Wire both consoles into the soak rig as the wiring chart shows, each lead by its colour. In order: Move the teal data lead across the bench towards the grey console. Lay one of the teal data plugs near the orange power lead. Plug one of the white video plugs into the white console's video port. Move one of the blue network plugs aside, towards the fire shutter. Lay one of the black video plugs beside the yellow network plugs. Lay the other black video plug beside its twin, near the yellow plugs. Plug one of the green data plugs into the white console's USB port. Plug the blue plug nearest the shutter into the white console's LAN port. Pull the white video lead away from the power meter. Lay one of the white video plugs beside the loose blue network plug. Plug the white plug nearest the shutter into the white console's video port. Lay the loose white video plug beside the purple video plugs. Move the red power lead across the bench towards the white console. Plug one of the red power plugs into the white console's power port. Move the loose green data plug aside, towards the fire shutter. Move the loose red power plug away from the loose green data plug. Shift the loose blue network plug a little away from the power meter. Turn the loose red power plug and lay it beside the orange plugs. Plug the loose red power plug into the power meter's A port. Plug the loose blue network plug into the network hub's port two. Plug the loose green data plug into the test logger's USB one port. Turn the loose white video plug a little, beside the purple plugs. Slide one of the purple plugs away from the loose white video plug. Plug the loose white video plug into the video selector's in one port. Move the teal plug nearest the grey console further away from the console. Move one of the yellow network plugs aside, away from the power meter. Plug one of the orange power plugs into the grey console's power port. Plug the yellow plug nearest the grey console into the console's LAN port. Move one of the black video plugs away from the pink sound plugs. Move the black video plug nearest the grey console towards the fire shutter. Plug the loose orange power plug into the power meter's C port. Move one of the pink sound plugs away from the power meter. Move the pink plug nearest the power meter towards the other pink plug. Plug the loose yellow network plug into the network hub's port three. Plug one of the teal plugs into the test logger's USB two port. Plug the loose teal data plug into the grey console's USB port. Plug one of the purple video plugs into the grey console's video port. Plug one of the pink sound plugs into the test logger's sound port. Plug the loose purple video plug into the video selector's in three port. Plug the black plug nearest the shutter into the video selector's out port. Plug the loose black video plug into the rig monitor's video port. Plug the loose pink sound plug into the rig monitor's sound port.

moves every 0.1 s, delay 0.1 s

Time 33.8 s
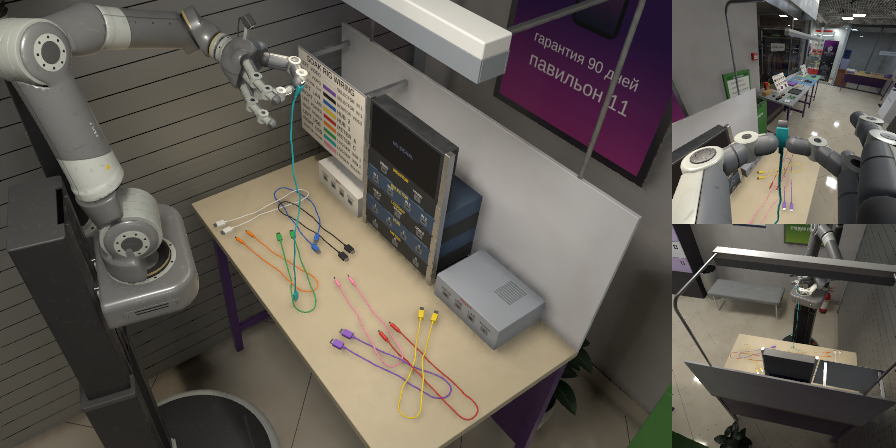C543 R478663522582523448447498415008t500481659i530595676m500512659r470595676e373617477

R514510451501513503500
R517511453501512502500
R519513454502511502500
R520516456502511502500
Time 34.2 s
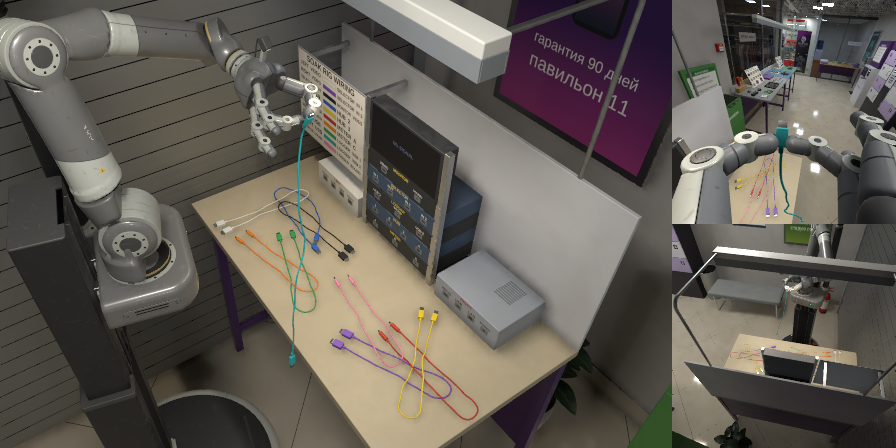C543 R484668500570528434432497427008t500481659i530595676m500512659r470595676e373617477

R521518457502510502500
R523521460502509503500
R524524462502507503500
R524528464503506502500t500508495m500490494
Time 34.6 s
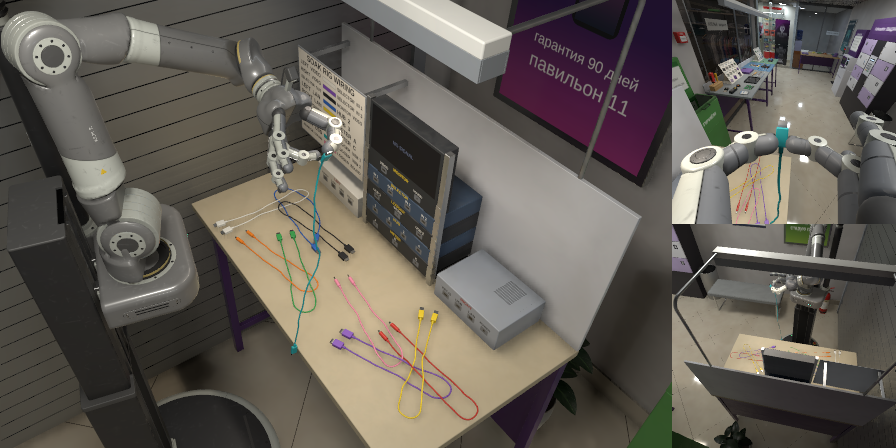C543 R493676481557532425421496439008t500481659i530595676m500512659r470595676e380616479

R522531466503505502500
R522533468503503502500
R522535470503502502500
R520537472503501503500
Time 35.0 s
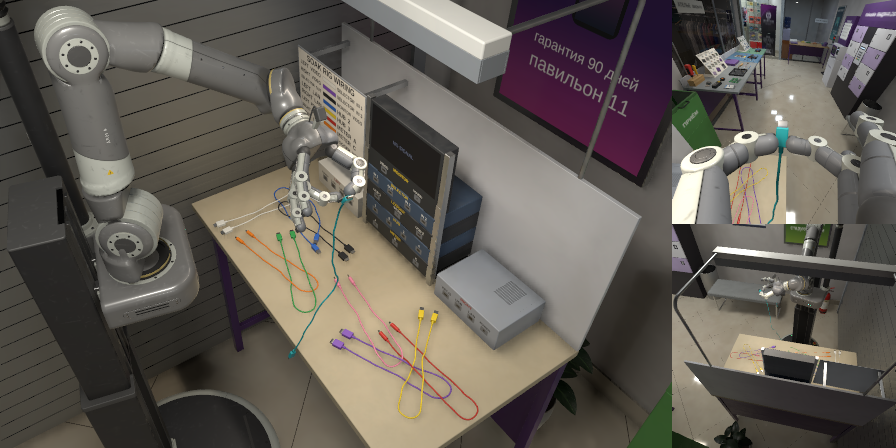C543 R503689465550538422416496445008t500481659i530595676m500512659r470595676e392615480

R520538473504500503500
R520539473504499503500
R519539473504499503500
R519539473504498503500
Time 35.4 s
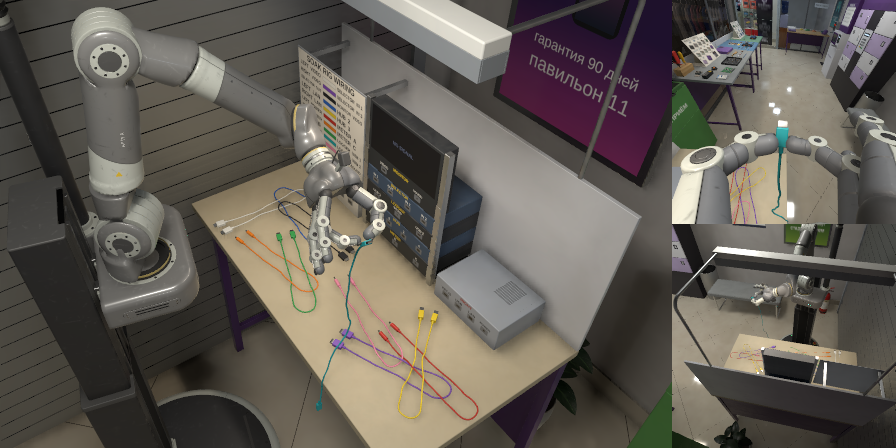C543 R512706452546544423416495447008t500481659i530595676m500512659r470595676e406616479

R519538472505497503500
R519538472505495503500
R519537471505493503500
R519538471505492504500
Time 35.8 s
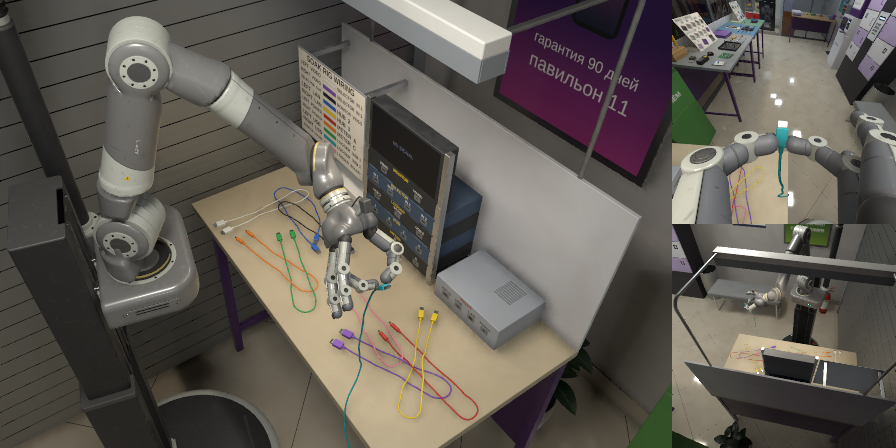C543 R520723440546551427418494444008t500481659i530595676m500512659r470595676e420619476

R519537471505490504500m500490495
R520537472505487504500
R520537474506484505500
R519536477505482506500e518512471
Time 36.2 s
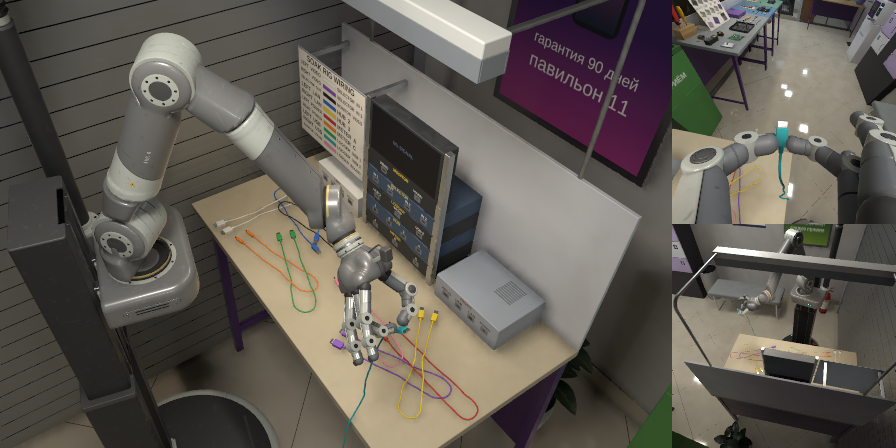C543 R529740427552558438427493432008t500481659i530595676m500512659r470595676e431623469

R519534482504482506500e517513468
R519531488504481505500
R519529493504481505500
R519528498503481504500
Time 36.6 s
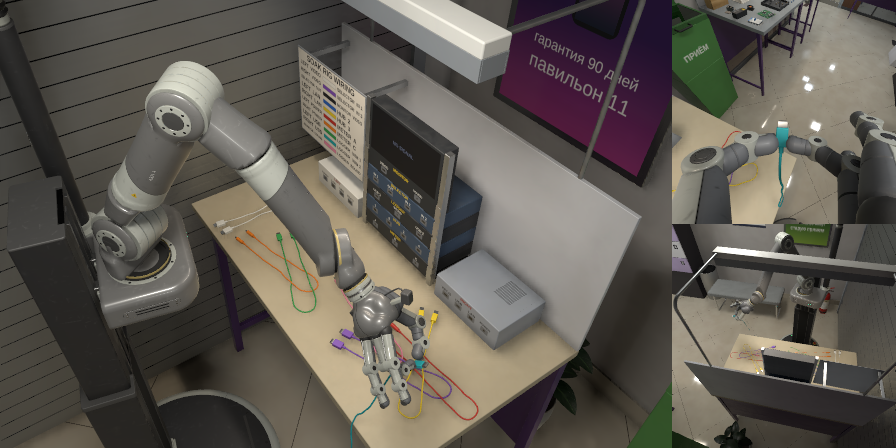C543 R538756418560567456447492415008t500481659i530595676m500513659r470595676e439629456

R520528502502481504500
R522528505502481504500
R523528509502481505500
R524529512502481505500
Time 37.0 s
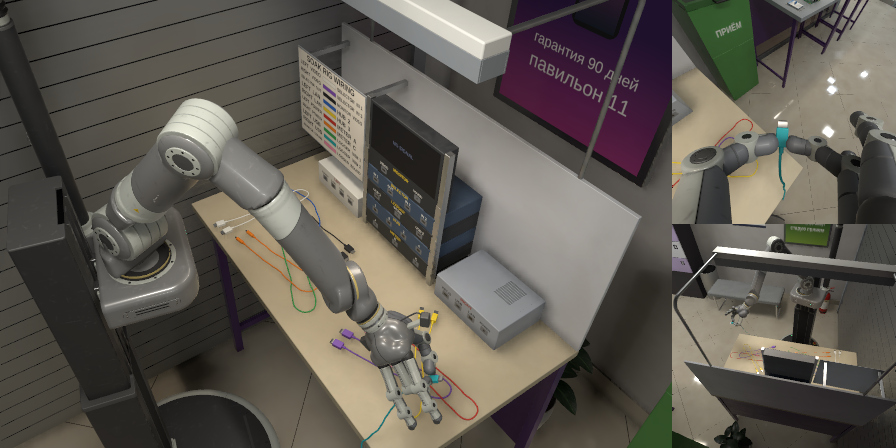C543 R547769419564572475473491404008t500481658i530595676m500513660r470595676e445638442

R525531515501481504500
R527533519500482505500
R528535521500482506500
R529536524500483506500
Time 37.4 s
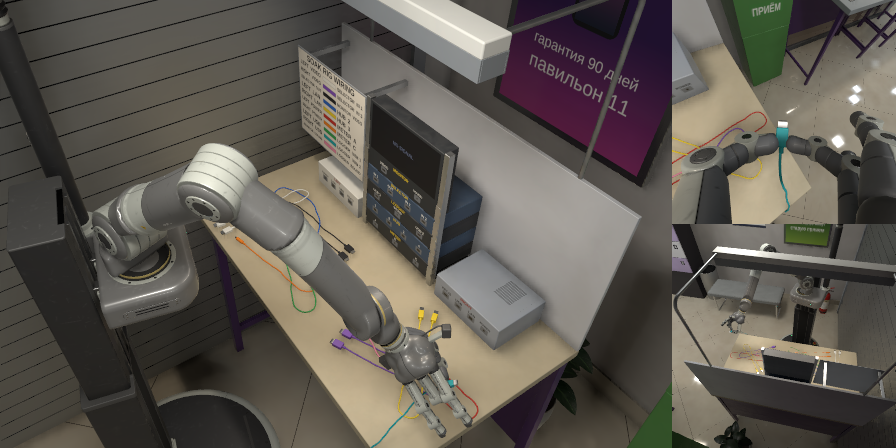C543 R558783425562578493501491400008t500481658i530595676m500513660r470595676e454651432

R529536524499485505500
R528535525498487505500
R528535526498488505500
R529535526498490505500
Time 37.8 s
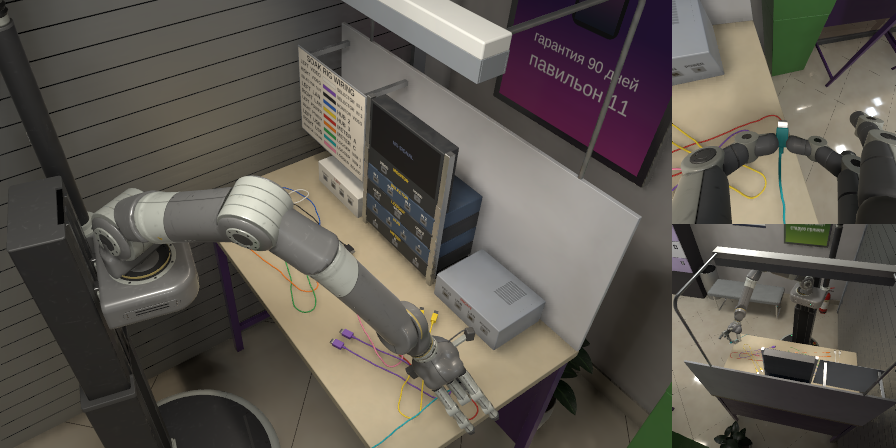C543 R570799435555583506525491404008t500481658i530595676m500513660r470595676e467667433

R529535525498491505500
R529534524497492505500
R529534523497494505500
R529533523497495504500
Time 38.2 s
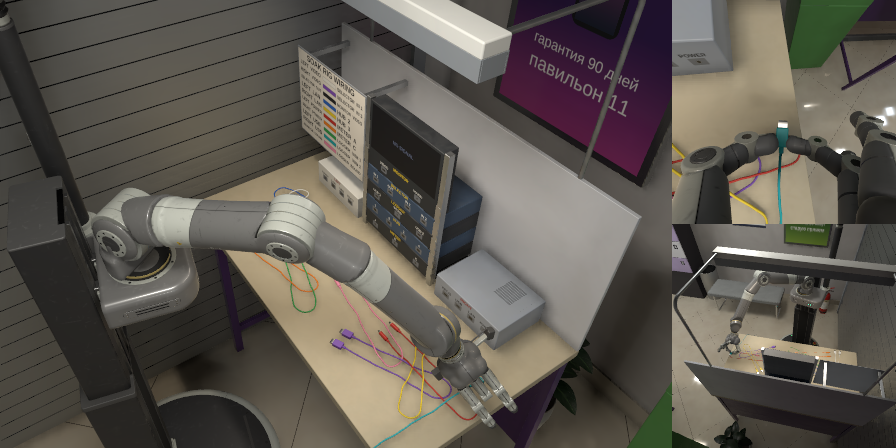C543 R583815446546588511539491409008t500481658i530595676m500513660r470595676e480686443

R527531521497496504500
R522525516497497503500
R517519512498499502500
R509510507499500501500m500492496
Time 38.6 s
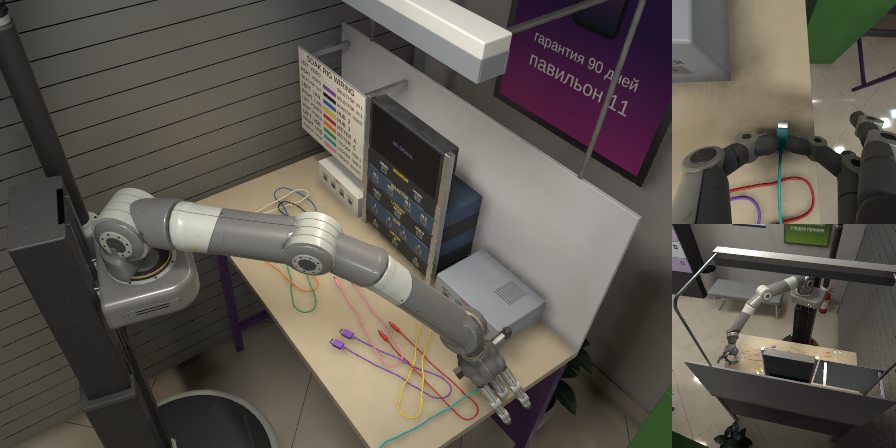C543 R594829455538592511546491412008t500481658i530595676m500513660r470595676e487708456

Rt500505496i500499500m500495498r500499501
Rt500504497i500500499m500496498r500501500
Rt500504498i500502499
Rt500503499m500496498
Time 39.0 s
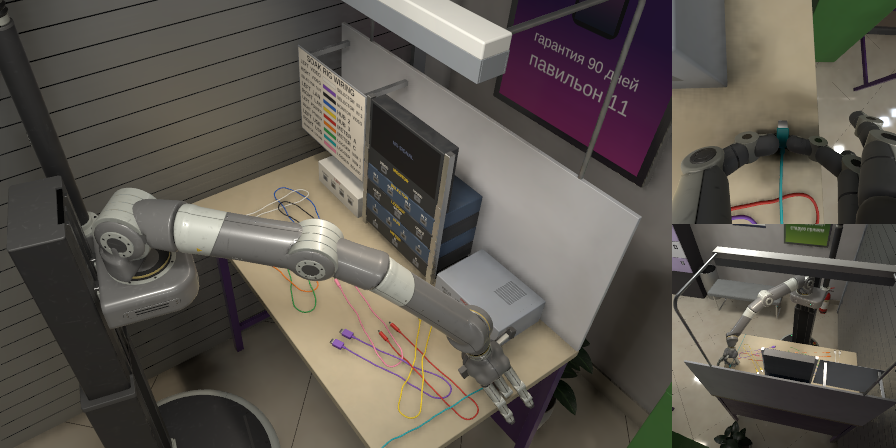C543 R596831457537592510547491412008t500482657i530594676m500514660r470595676e488714459

Rt500501499i500500501m500498499
Rt500499500i500498501m500501500r500499500
Rt500498500m500502500
Rt500496500m500504500
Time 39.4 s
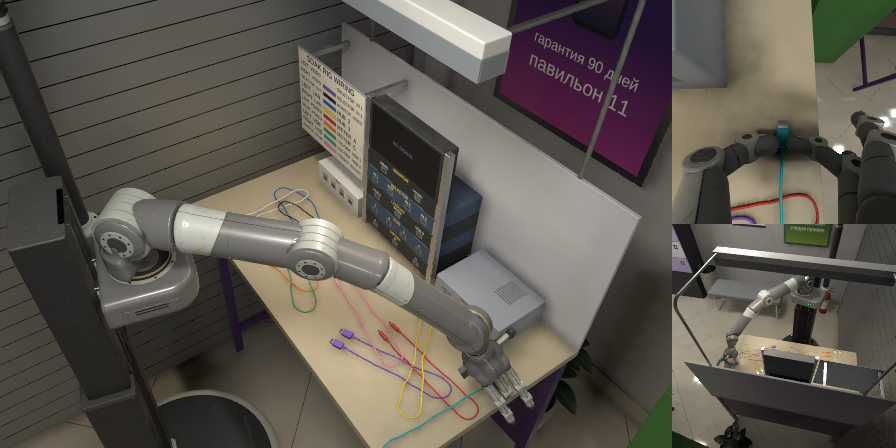C543 R597831457538592510547490412009t500482657i530595676m500514660r470595676e488714459

R500500500t500495500i500512494m500507500r500512494
Rt500497500i500519489m500505500r500520489
Ri500520488
Ri500518488r500515490
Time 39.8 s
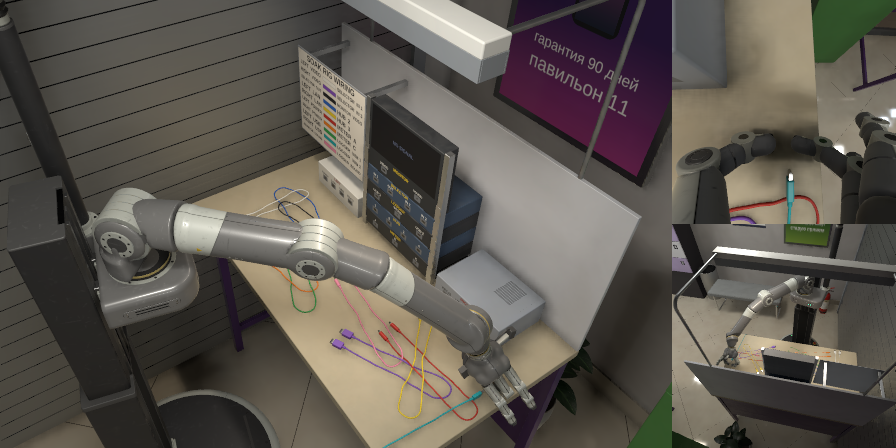C543 R597831457538592510546490412019t500477658i530604671m500520660r470605671e488714459

Rr500512491
R500499500i500507494r500509493
R500496500i500503497r500505495
R500492500i500503497
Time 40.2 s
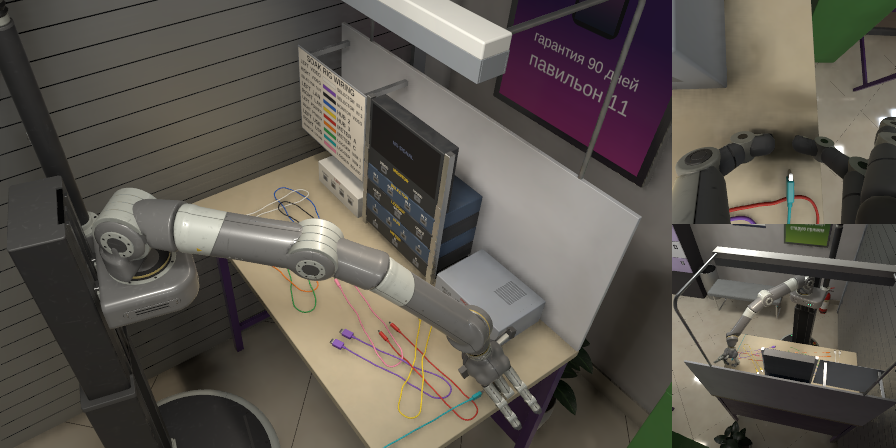C543 R597831457538592510546490412020t500477657i530622660m500520661r470622659e488714459

R500487500i500505496
R500483500r500502499
R500487500i500503497
hold
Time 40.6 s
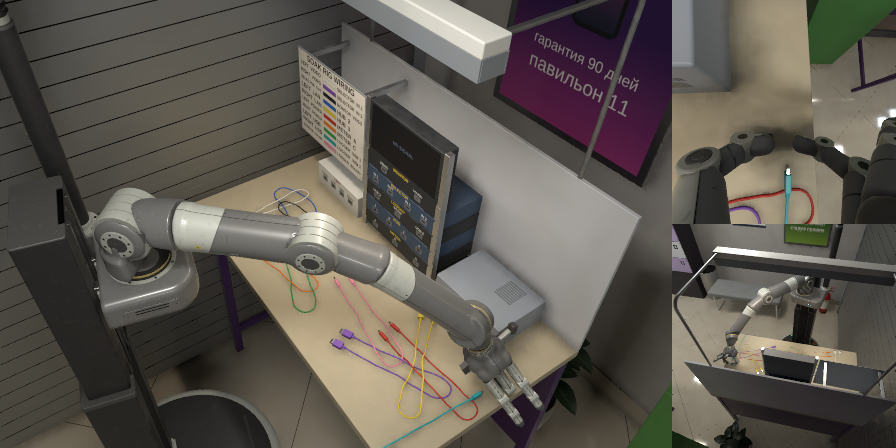C543 R597826457538592510546490412020t500477658i530624658m500520661r470625657e488709459

hold
hold
hold
hold
